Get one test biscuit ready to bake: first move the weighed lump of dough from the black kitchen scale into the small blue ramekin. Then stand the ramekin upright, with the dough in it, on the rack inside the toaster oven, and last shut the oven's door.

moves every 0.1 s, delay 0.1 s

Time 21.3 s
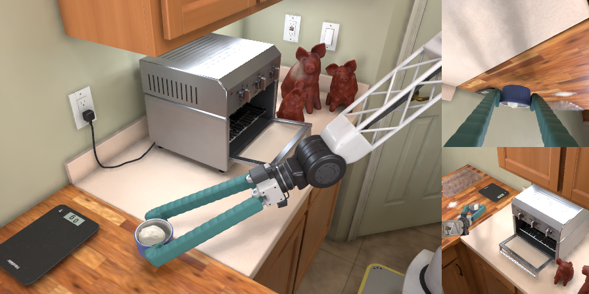C534 R458661394411542486516501401089e651536426

hold
R508495508500501500500
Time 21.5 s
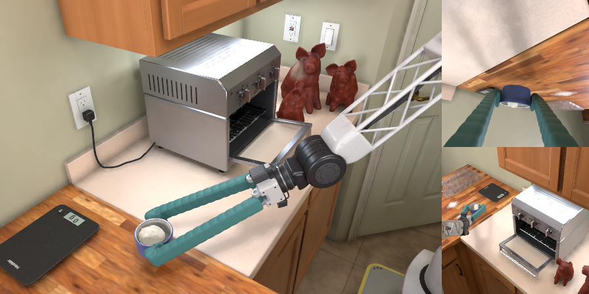C534 R458661394410542486516501401089e651536426

R517490518500502500500
R526484528500503500500
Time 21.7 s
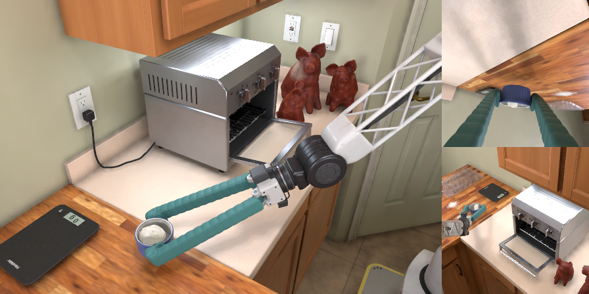C534 R460660397410542486515501401089e656535427

R531484534500504499500
R536482538500506499500
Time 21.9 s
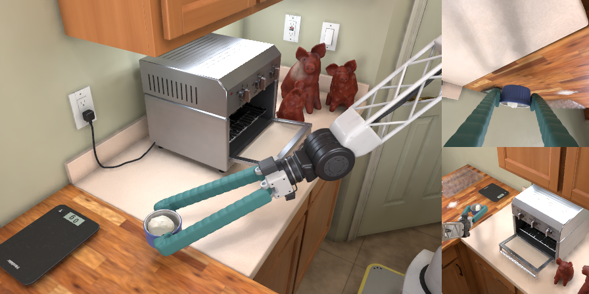C534 R464658401410542487514500401089e660534428

R539483538500507499500
R541485537501509500500
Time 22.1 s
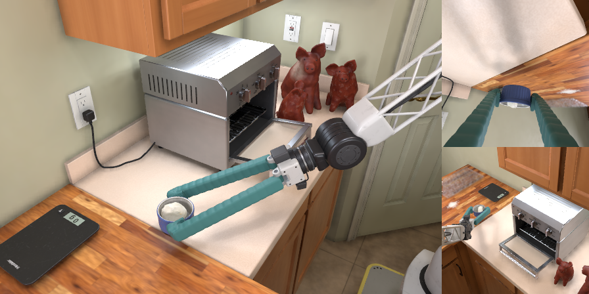C534 R474653411410542491510500400089e675532431

R542488536501510499500
R542491535500510499500
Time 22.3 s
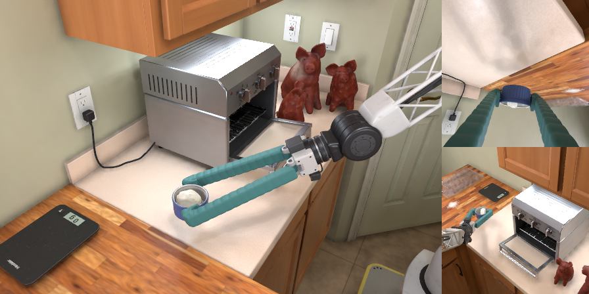C534 R480650416409541495506500400089e680532432

R543492534500510499500
R544492534501511499500
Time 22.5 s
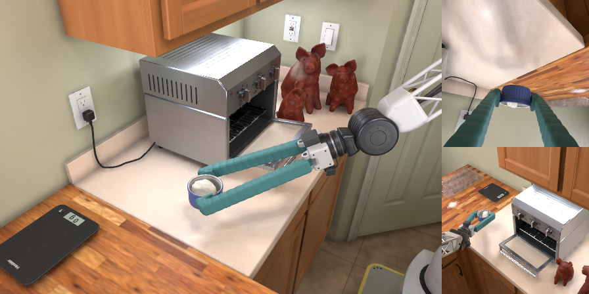C534 R489648424409541501499500400089e691531433

R544492535501511499500
R543494536500511499500
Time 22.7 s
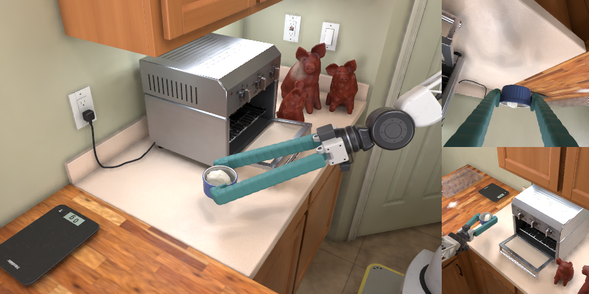C534 R498646431409541507492500400089e701532434

R542495538500511499500
R540496540500511499500
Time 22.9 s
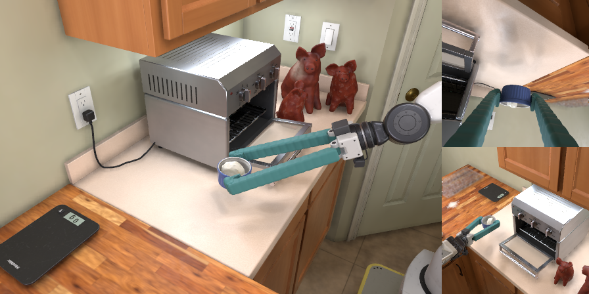C534 R508644438410541514485500401089e711533435

R538497542500511499500
R536498544501512499500
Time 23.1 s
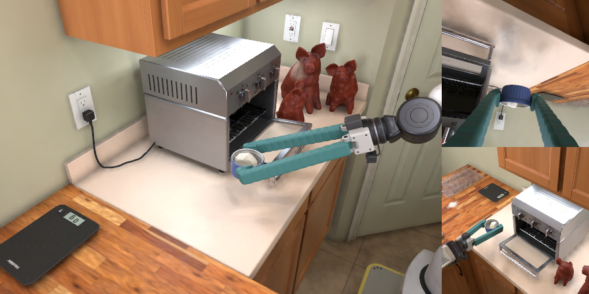C534 R518643449411541521477499403089e724535435

R535499546501512499500
R532501547500511499500
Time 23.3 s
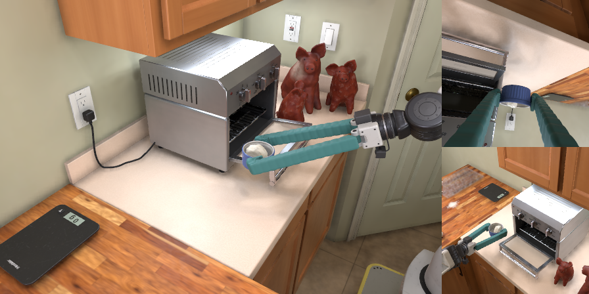C534 R524642456413541526471500404089e728535435

R530501548500511499500
R528501549501511499500
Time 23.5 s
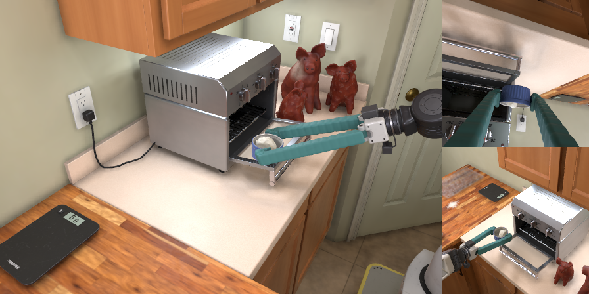C534 R531643465415542531465499406089e734537433

R527501550501511499500
R520502552501511500500
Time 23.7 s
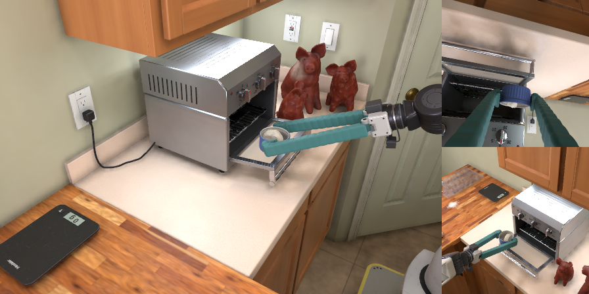C534 R537643476417542537459499409089e738538429

R510503553501510500500
R493504550501508500500
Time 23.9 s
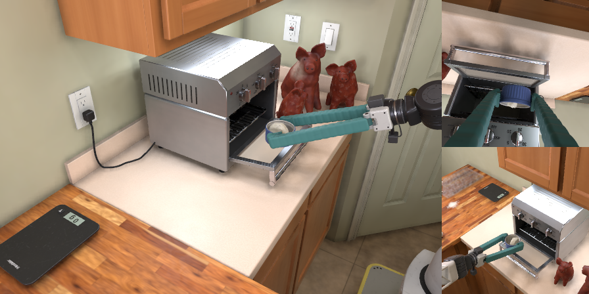C534 R543643489420542543453499412089e737538423

R478503544501506500500
R465505538
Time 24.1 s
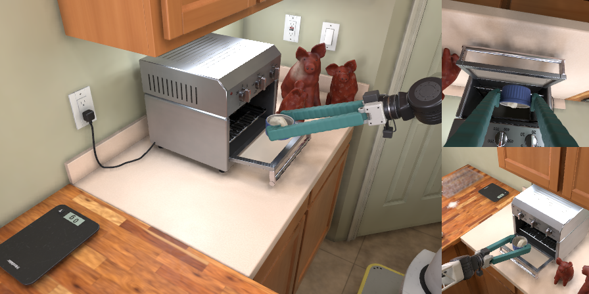C534 R542644497421543545450499413089e734537422

R460504533
R460504529
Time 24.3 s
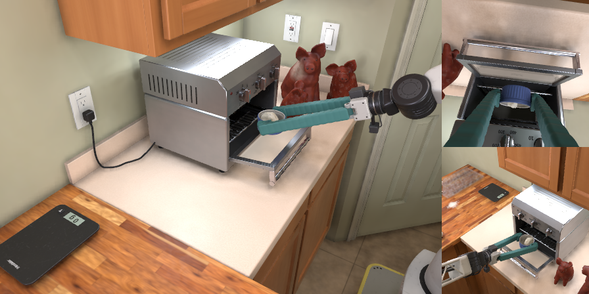C534 R535645505423543547448500415089e722534423

R462502526
R464501524501501501500
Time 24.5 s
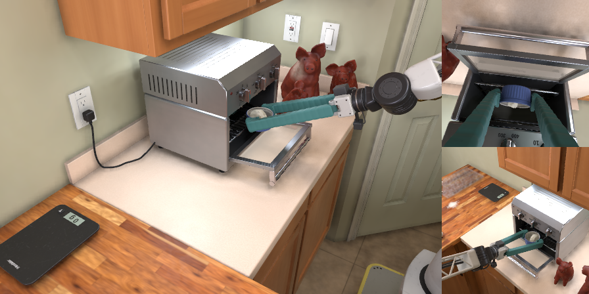C534 R526646512423543547447500415089e711533426

R464502523
R465502522
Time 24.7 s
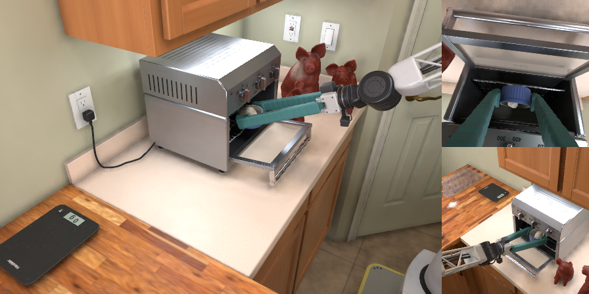C534 R519646517423543548447500415089e702532429

R466501521
R472500518
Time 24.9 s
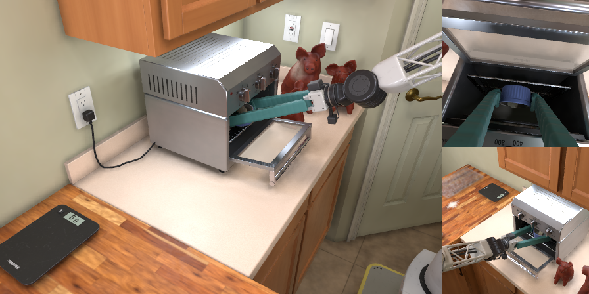C534 R511647522424543548447500415089e693531432

R478500514
R488499507
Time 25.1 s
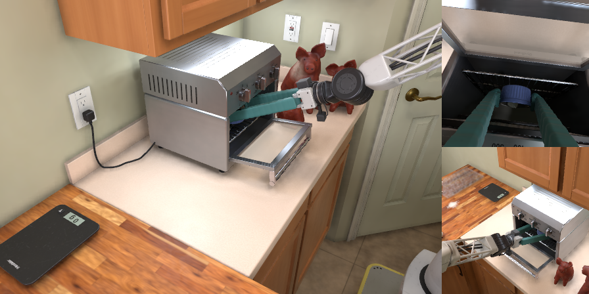C534 R504647526424543548447500415089e683532436

R496500502
hold
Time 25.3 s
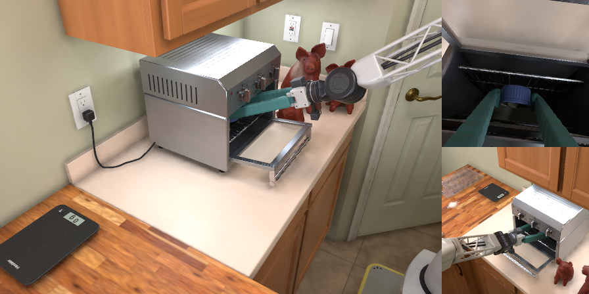C534 R502647528424543548447500415089e682532436

hold
hold
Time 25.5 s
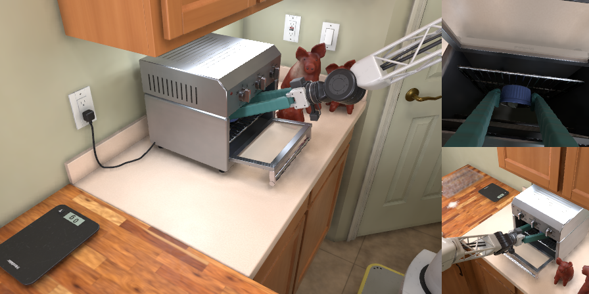C534 R501647528423542549447500415089e682532436

R500502500
R500504500
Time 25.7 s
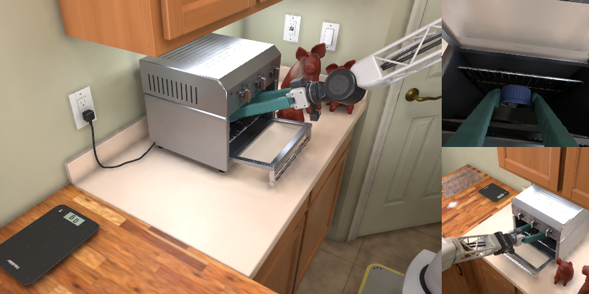C534 R501647528423542548447500415089e682532436

R500505500
R501504500
